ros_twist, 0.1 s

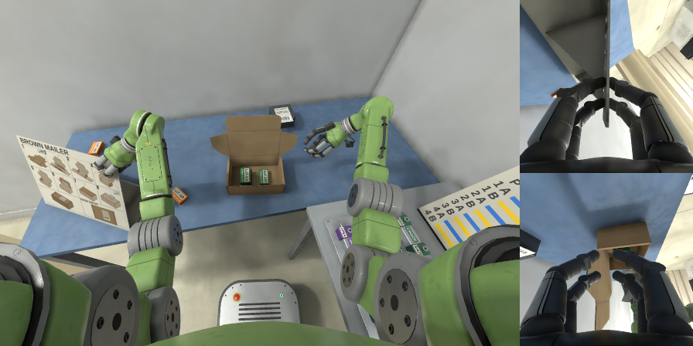R 616 -218 177, 11 63 -77, -99 17 0, 18, tips 18 -17 146, 18 17 147, -18 17 147, -18 -17 146. L 496 491 230, -14 78 -62, -83 25 50, 0, tips 18 7 146, 18 -6 146, -18 -7 146, -18 6 146. Base. Head -2 56. Camera 106 -2 770, 56 -2 -83, -3 -100 0

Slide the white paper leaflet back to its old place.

right_twist: {linear: {x: 0.000, y: 0.000, z: 0.000}, angular: {x: 0.00, y: 0.00, z: 0.00}}
right_gripper: {position: 0.018}
right_thumb: {thumb_x: 0.000, thumb_y: 0.000, thumb_z: 0.000}
right_index: {index_x: 0.000, index_y: 0.000, index_z: 0.000}
right_middle: {middle_x: 0.000, middle_y: 0.000, middle_z: 0.000}
right_ring: {ring_x: 0.000, ring_y: 0.000, ring_z: 0.000}
left_twist: {linear: {x: 0.017, y: 0.021, z: 0.000}, angular: {x: -0.01, y: 0.03, z: 0.13}}
left_gripper: {position: 0.000}
left_thumb: {thumb_x: 0.000, thumb_y: 0.000, thumb_z: 0.000}
left_index: {index_x: 0.000, index_y: 0.000, index_z: 0.000}
left_middle: {middle_x: 0.000, middle_y: 0.000, middle_z: 0.000}
left_ring: {ring_x: 0.000, ring_y: 0.000, ring_z: 0.000}
cmd_vel: {linear: {x: 0.000, y: 0.000}, angular: {z: 0.00}}
head: {pan: 0.00, tilt: 0.00}
